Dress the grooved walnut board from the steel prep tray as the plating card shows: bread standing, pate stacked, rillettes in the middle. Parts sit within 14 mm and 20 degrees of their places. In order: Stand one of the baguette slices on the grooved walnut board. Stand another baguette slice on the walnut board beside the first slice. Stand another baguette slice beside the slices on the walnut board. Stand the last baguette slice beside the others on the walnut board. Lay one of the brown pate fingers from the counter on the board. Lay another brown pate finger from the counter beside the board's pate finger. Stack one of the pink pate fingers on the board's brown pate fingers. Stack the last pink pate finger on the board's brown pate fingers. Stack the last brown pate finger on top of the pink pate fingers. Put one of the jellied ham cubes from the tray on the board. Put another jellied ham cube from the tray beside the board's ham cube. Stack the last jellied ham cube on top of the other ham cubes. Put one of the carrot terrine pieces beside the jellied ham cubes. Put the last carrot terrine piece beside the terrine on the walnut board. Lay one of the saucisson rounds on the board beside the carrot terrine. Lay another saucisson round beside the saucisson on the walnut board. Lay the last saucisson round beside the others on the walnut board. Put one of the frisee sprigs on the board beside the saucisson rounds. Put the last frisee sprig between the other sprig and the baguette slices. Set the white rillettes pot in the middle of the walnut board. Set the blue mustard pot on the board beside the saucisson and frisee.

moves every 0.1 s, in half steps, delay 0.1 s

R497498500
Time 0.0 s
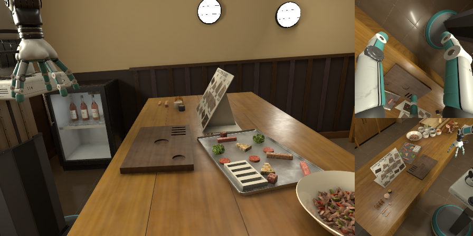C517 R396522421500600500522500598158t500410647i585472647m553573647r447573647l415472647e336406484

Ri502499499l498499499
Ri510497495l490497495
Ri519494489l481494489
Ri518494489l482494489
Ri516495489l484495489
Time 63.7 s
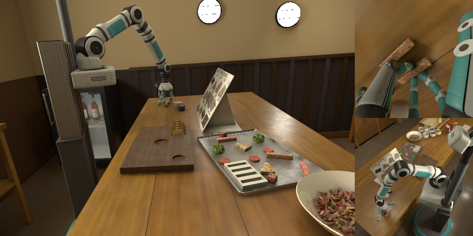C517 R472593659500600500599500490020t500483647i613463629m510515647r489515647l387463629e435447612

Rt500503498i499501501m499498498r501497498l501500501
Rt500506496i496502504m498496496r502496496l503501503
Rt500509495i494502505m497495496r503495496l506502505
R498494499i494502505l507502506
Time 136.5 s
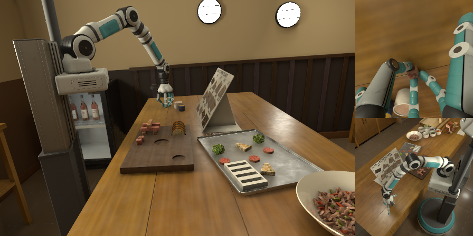C517 R472592637500600500594500534024t500480646i611464631m512516646r488516647l387463629e433454581

Ri494502505m496494497l506502505
Ri494502505r504494497l506502505
R498494496i494502504m496497498r505493496l506502505
R498478496i495502504l506502504
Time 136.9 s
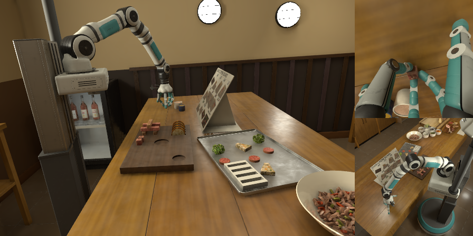C517 R472592637500600500594500534020t500483646i604466637m511514645r488516646l395466636e433454581

R499458494i496501503m496498498l506502504
R500434483i496501503l506502504
R500418468i499500501l507502504
R502420445l507502504
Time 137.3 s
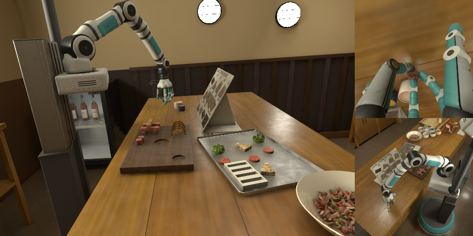C517 R473582635500600501594500534020t500483646i599468641m511514645r488516646l402468641e431447578

R504434425l506502503
R506454409l505502503
R504468400
R505480396
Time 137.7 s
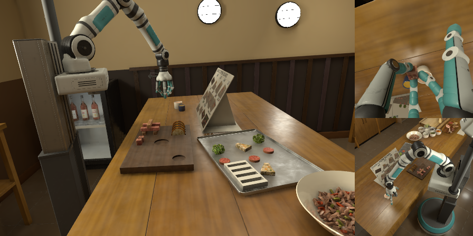C517 R474569618500600501594500534020t500483646i598468641m510514645r488516646l409470644e429432566

R506488394
R506496391
R506498391
R503498392498500499500
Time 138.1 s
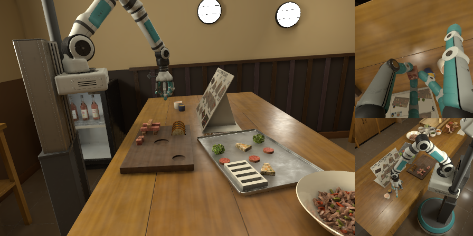C517 R475567595500600501594500534020t500483646i598468641m510514645r488516646l410471645e429424555

R500498392m495498498
R497498393
R495498393
R490498393
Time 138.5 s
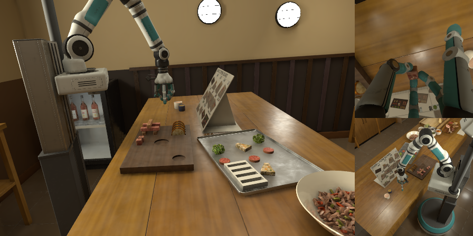C517 R476567572500600501594500534020t500483646i598468641m510514645r488515646l410471645e430419543

R489498391
R486498392
R483498392
R479498395
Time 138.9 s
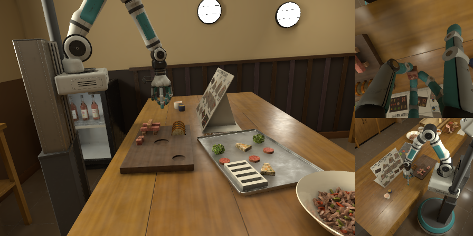C517 R473567548500600501594500534020t500483646i598468641m510514645r488515646l410471645e429415532

R476500395
R474500395
R472498394
R471498396
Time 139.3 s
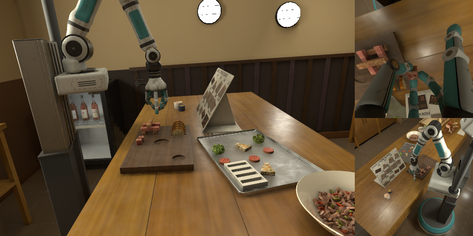C517 R468567525500600501594500534020t500483646i598468641m510514645r488515646l410471645e427412521

R469500395
R471500396
R472498397
R473500400497502500500
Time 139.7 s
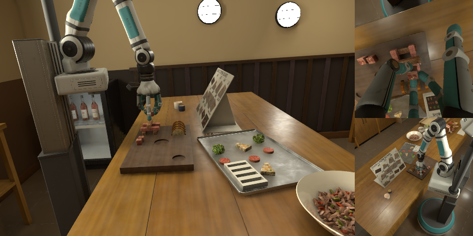C517 R462567503500600501594499534020t500483646i598468641m510514645r488515646l410471645e424411510

R472502404
R474506408
R476508412
R479514419
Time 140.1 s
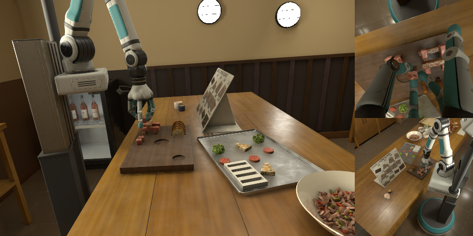C517 R456568482500600501594499533020t500483646i598468641m510514645r488515646l410471645e421411499

R480518427
R486526451
R494528474r507493496
R500518490
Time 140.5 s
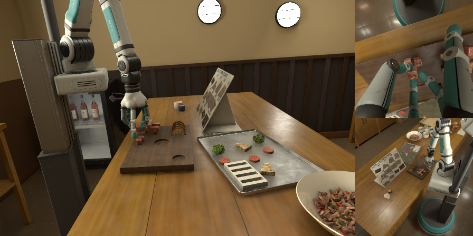C517 R452573469500600501594499533020t500483646i598468641m510514645r488515646l410471645e423414490

R500506497
hold
Rt499505497r507493495
hold
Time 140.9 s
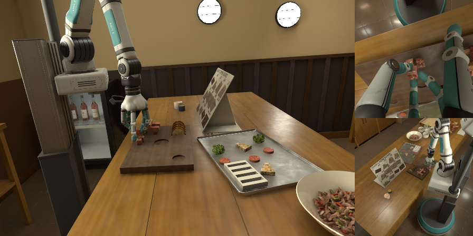C517 R452575468500600500594500533020t500483646i598468641m510514645r488515647l410471645e425416487

hold
R499500502
R500500503
hold
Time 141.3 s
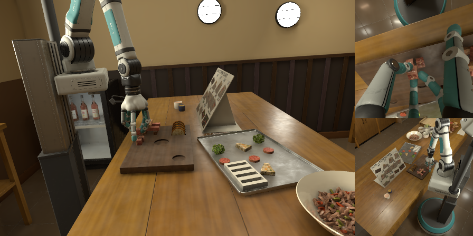C517 R452575468500600500594500533020t500483645i598468641m510514645r488515646l410471645e425416488

hold
hold
R501508506500496500500
R503516510500494500500t499504498m497498498r505495496
R503518507t500501500i501500500m499499500r502498499
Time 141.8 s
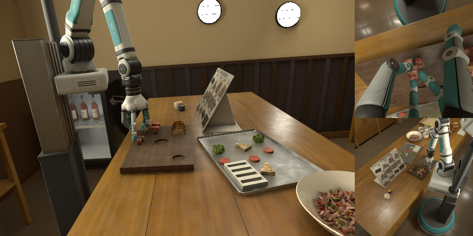C517 R453576469500600500594500534020t500483645i598468641m510514645r488515646l410471645e426417487

R500518503t500499500m500501500r500501500
R499512502m500501500
R498504499m500501500r500501500
Rt500499500i499500501m501501500r499501500
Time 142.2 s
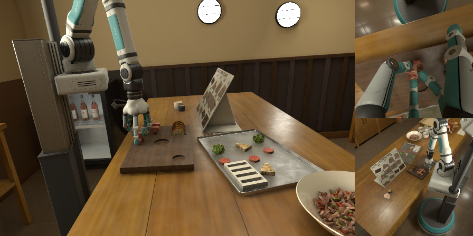C517 R453580470500600500593500536022t500481646i599468641m511515645r488517647l410471645e430419486

R497500500t500497500m502503500r498502500
Ri499500501
Rt500497500i505498497l492497496
R500496500i506498495m501502501l487496492
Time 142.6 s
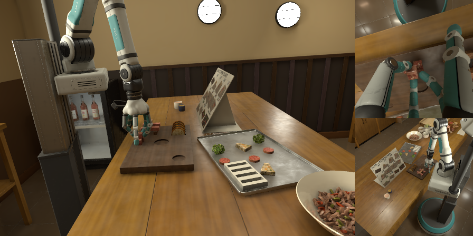C517 R453580470500600500594500535027t500479646i598468641m512517645r486518647l410471645e430419486

R500480500t500498501i511497491m501502501r500501500l487496492
R503462500t500498501m502502501l489496492
R528452495i508497493r500501500l489496491
R559452490t500498500i505498496m502502500r499501500l491497493
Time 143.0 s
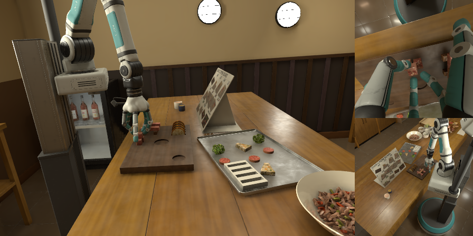C517 R454576470500600500594500535031t500476646i607465634m513519646r486519647l397466637e426416488

R585464484500502500500r499502500
R596478482500504500500i502500499m501501500l497499497
R602490481t500498500m501501500r499502500
R602494481500502500500m501502500l498499498
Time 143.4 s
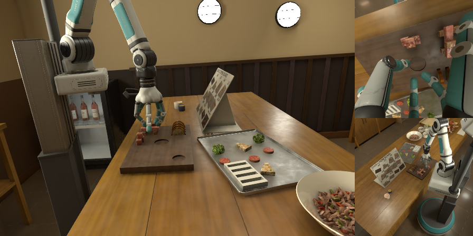C517 R470568467500600500594500534035t500474647i613463629m515521646r485521647l389464631e428416491

R602496481501504498500t500498500i501499499r499501500l497499497
R602498481m501502500r499501500
R602498481498502499500t500498500r499501500
R602498481498504499500i501500499m501501500r499502500
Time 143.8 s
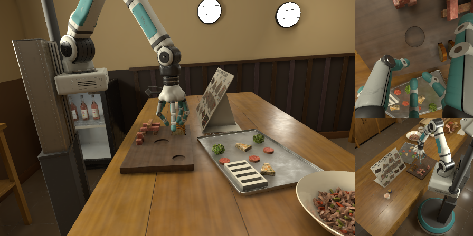C517 R496567462500600500595500532039t500472647i612463630m516523646r484522647l389464630e441426489

R600498483t500498500m501501500r499502500
R600498483501502498500m501501500r499502500
R600498483501504498500t500498500m501502500r499501500
R599498482m501502500r499501500
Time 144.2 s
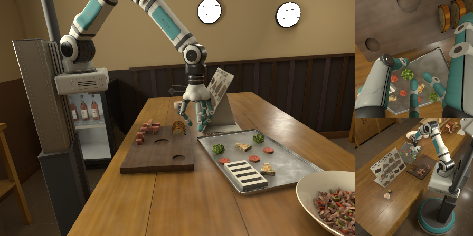C517 R516567459499600500595501530043t500470647i612464630m517524646r483524647l389464631e449434488

R596500482500502497500r499501500
R592504484500502497500t500499500m501501500r499502500
R586508485498504499500t500499500m501501500r499501500
R582512485t500498500m501501500r499501500
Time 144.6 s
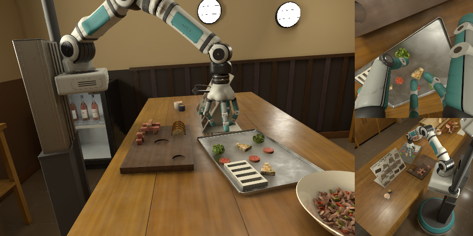C517 R538568455500600500596500528046t500469647i612464630m518525646r482525647l389464631e459449486

R575520487500502497500r499501500
R565526487500502497500
R542530493
R521530498
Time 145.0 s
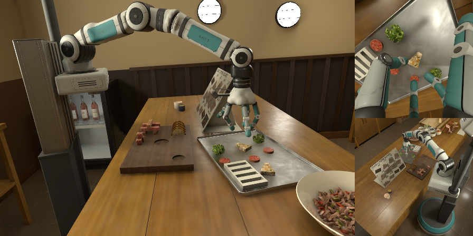C517 R555572452499600500597501526049t500467647i612464630m519526646r481527647l389464631e467470485

R508518499
hold
hold
hold
